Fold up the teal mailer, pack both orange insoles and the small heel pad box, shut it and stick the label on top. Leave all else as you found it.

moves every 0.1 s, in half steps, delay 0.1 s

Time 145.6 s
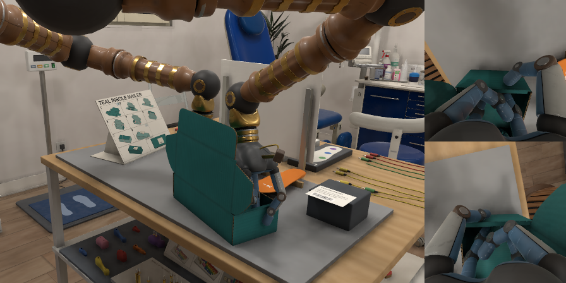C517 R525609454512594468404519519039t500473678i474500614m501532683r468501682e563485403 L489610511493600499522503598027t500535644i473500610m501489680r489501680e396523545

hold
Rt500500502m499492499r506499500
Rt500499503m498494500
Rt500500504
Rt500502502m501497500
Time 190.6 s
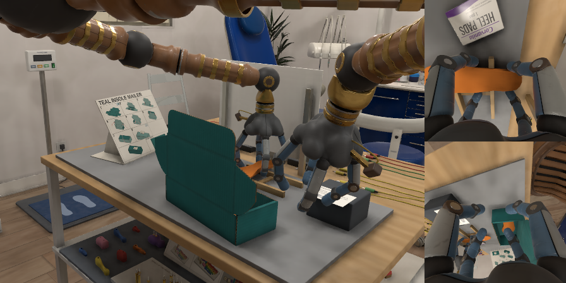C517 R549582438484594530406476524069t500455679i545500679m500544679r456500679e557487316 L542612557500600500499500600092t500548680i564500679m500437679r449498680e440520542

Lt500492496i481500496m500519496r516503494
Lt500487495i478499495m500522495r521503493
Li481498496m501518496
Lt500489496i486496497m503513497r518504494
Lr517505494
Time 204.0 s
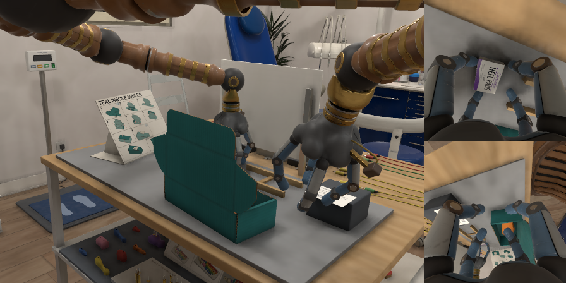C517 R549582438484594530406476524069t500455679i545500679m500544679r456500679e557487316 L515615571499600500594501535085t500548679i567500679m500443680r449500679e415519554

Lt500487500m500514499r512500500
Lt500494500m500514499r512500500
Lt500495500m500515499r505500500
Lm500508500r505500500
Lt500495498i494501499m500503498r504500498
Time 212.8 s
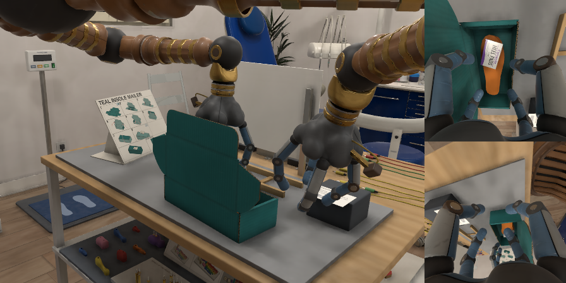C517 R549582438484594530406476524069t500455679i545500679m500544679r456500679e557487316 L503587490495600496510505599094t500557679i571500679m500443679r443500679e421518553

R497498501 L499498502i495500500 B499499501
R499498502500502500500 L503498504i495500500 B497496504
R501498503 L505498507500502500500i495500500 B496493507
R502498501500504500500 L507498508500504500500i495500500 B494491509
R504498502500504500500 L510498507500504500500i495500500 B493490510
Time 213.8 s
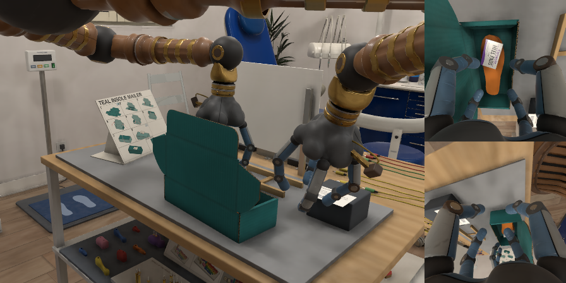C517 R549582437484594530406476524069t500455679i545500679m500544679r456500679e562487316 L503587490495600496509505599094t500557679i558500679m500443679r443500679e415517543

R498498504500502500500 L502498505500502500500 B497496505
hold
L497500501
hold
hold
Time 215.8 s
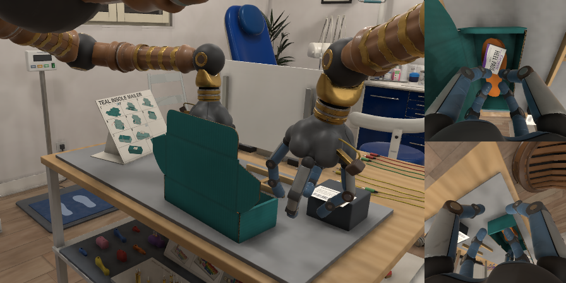C517 R543583428486597517418479553069t500455679i545500679m500544679r456500679e563480318 L497593493504599487508513599025t500522679i522500679m500477679r478500679e399523544

R477498506494530503500 L490506502497498496500m500501500
R476498508495530504500e505498521 L492506503496498495500
R473500513495524504500e507498531 L491506504496500495500
R469500520496518503500 L489508503497500496500
R463498528497512501500 L492524503
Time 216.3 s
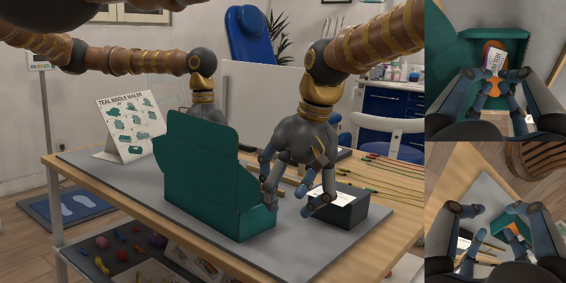C517 R535583433487598516435479573069t500455679i545500679m500544679r456500679e565479324 L495595494507598484507515599025t500522679i522500679m500478679r478500679e394527544

R455498535499506502500 L496538500
R454500541e510510559 L498544499
R457500543500500500500e510506559 L498540499
R473498526 L496524498
R489498508 L498506499
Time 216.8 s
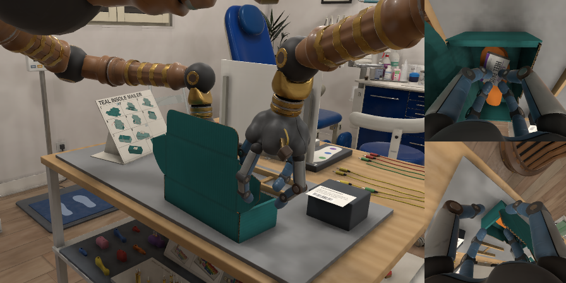C517 R526583442487598515436480574069t500455679i545500679m500544679r456500679e567480337 L495605494507598484507516599025t500522679i522500679m500478679r478500679e393532542

hold
hold
hold
hold
hold
hold
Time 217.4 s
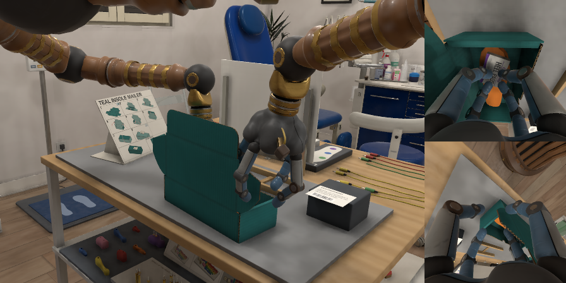C517 R526584442486598516436479574069t500455679i545500679m500544679r456500679e567481337 L495605494507598484507515599025t500522679i522500679m500478679r478500679e393532542

hold
L498502499
L498506499
L498508499
L498508499
L498510499
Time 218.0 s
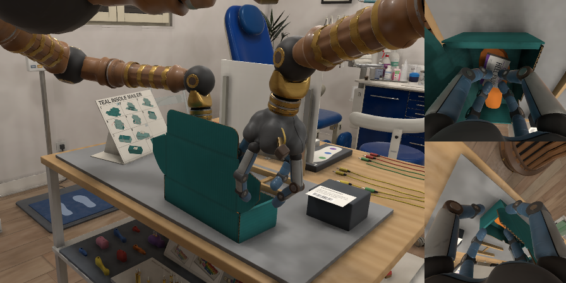C517 R526583442486598516436479574069t500455679i545500679m500544679r456500679e567481337 L495606494507598484507515599024t500521678i521499679m500478679r478500679e393532542

L498510499i501501500
R500500500 L496512498
L496512498t500501501
R498498499 Li503502501r500499500
Lt500502502
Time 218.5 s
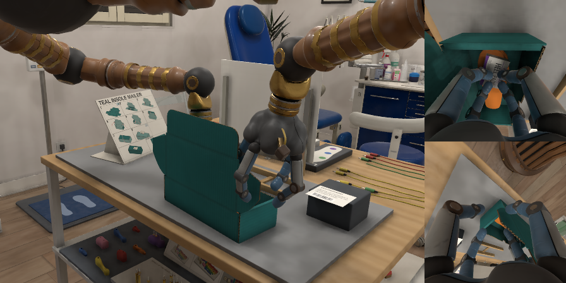C517 R526584442486598516436479574069t500455679i545500679m500544679r456500679e567481337 L495607494508598484507515599022t500520678i520499678m500478679r478500679e392533542

Lt500503502
Li503501502m499500500
Lt500504502i504501502
R507500504 L498510499t500505503
R523500512500498500500 L498512499r500501500
R531500523501488498500 L496514498t500506503
R526500532503476495500 Lt500507503i505502503
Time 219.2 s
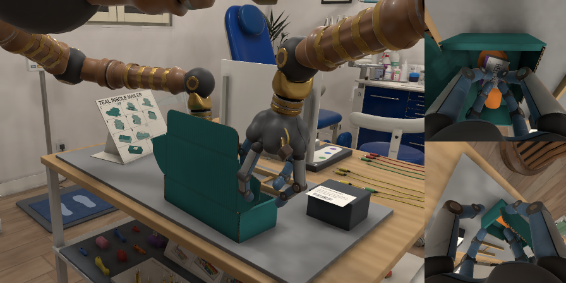C517 R530584443486598516435479573069t500455679i545500679m500544679r456500679e567482338 L495607494507599485507515599021t500519678i521500678m499478679r478500679e393533541

R516500538505470494500e503502533 L498514499
R510500541505468494500i498499499 L498514499t500508504
R505500543505466494500i496499499
R498500542505466494500 L497516496498500499500t500509504i506502503
R493498544505468494500i495499499
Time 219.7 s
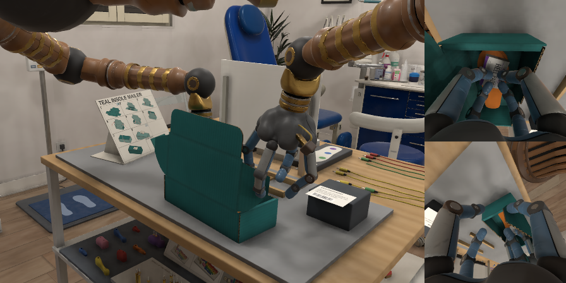C517 R533584455486598515414480546069t500455679i548500679m500544679r456500679e568483348 L496607494507599484507515599022t500519678i520500678m499478679r478500679e393533541

R487498543505468494500 Lt500510504
R480498539505468494500i494499499e497500548 Li507502504
R473498535505468494500 L496514498t500511505
R469496533505470494500i494500499
R464496531505472494500 Lt500511505
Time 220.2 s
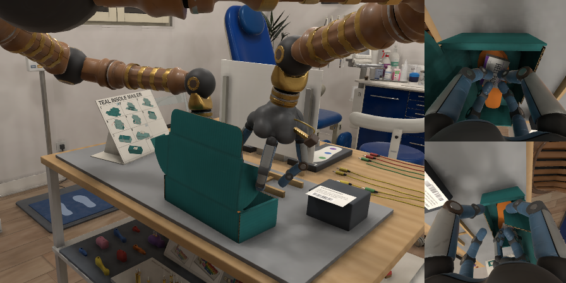C517 R529584465486598515403483520069t500455679i546499679m500544679r456500679e567484360 L496607494507598484507515599023t500520678i520500678m499478679r478500679e393533541

R461496527505474496500i495501499 Li508501504
R458496523505474496500i496502499 Lt500511505
R468498517504478497500e495498531 Lt500512505
R484498510e497498514 Li509501504
R506498505i498503499 Li509500504m501500500
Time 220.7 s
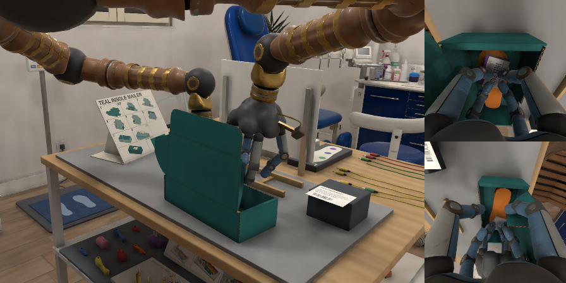C517 R520583471486598515401487496069t500455679i543499679m500544679r456500679e566484368 L496607494507598484507515599023t500521678i520501678m499478679r478500679e393533541

R526498511i499503499
R547496527i500502499 Lt500512506i510500505
R561500543e498512521 L496514498
R551500540i501501500e495506527 Lt500513506i510499505
R524500519501500498500i502500501e497502514
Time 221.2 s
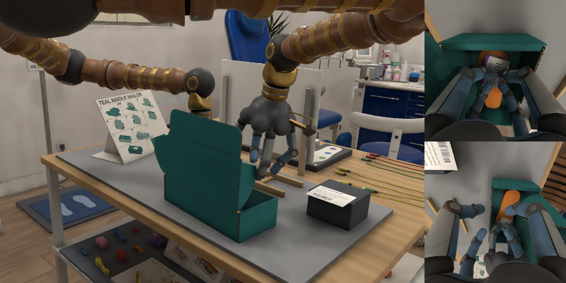C517 R531583478486598515401486497069t500455679i542501678m500544679r456500679e566486371 L495607494507598484507515599024t500522679i522502679m500478679r478500679e393532541

Ri503499501
L497514496i509498504
Lt500512504i509498503
hold
Rt500504500i498500501m500496500r503500500 L498506499t500513504i512497503m500498500r498500500
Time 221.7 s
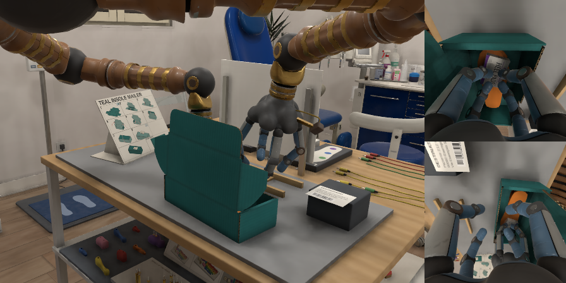C517 R532583479486598516401487496069t500455679i544500678m500544679r456500679e566486371 L495607494507599485507515599025t500523679i522502679m500478679r478500679e393533541

Rt500509500i492500501m500491500r509500500 L498470504t500520504i518497503m500493500r492500500
Rt500513500i488500500m500487500r512500500 L498432512t500525502i523497501m500487500r487500500
Rt500513500i487500500m500487500r513500500 L487422538t500514498i515500498m500483500r483500500
R495502497500502500500t500513499i487500499m500486499r513500499 L469436563t500505497i509501498m500483500r483500500e460460520
R479518496496510498500t500506499i487500499m500493499r512500499 L457454582t500499497i503502498e448464518
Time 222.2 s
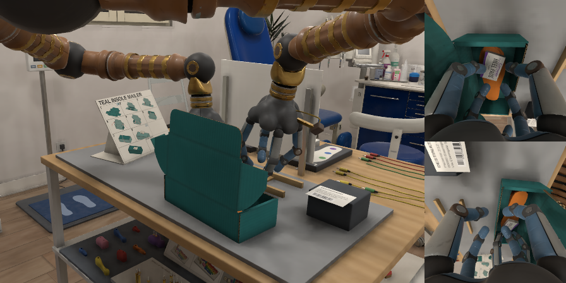C517 R532583479486598516401487497038t500472679i531500679m500529679r470500679e566486371 L493593502508598484507515599066t500547680i545499680m500462679r462500679e388525545

R462534491492516498500t500506500i494500500m500494500r506500500 L455468587t500498498i500501499e442474512
R453536487493512501500t500504500i495500500m500496500r505500500 L451476589e439480509
R448532482495506502500t500506497i493500496m500491496r507500496 L447478588500500500500t500499500e436482505
R447526477496502503500t500502500i498500500m500497500r502500500 L445480584501500498500e434486501
R449526476497500505500t500506498i492500496m500491496r508500496 L439484578502500496500e429490497
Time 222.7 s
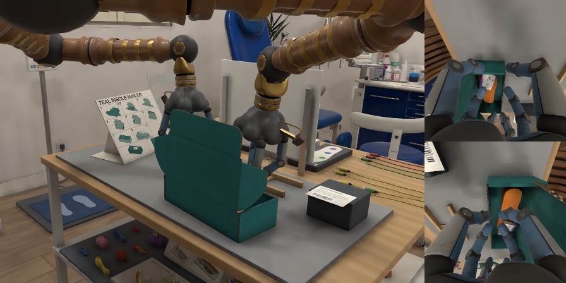C517 R521591477487599511401486507021t500479677i520500677m500520677r480500677e565488376 L481586524508598483507516598070t500545679i545500679m500456679r456500679e369519547

R458534480t500510495i485500492m500485492r515500492 L428490568501500494500e419496491
R471542487499500502500t500498501i502500501m500503501r498500501 L422494554501498494500
R484548492m500508504 L430498526501490498500
R496546495499500502500i509500505 L446498499499482502500
R502530496 L468498483495474504500
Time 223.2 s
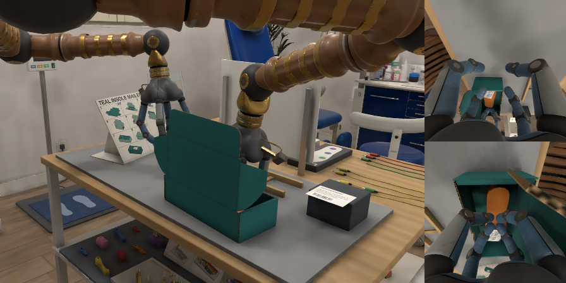C517 R513602473485598510401484507020t500479678i519500677m500519678r481500677e564497377 L462585539514598484503515599070t500545679i545500679m500456679r455500679e347520543

L483498477495468506500
L491500475496464507500
L492500471496464507500e501506498
L492498469495466506500e498502499
L492498469495466506500e499508497
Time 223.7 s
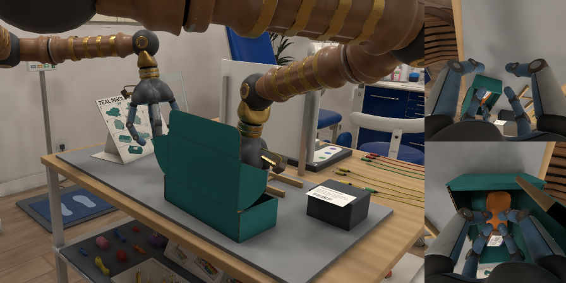C517 R513605473484598510402484507024t500478679i521500678m500522679r479500678e564498377 L458585533514598485471519594070t500545679i545500679m500456679r455500679e344522542

L493498469495466506500
L496498469495466506500
L500498470495466504500
L505498469495468504500
L514498456495478504500
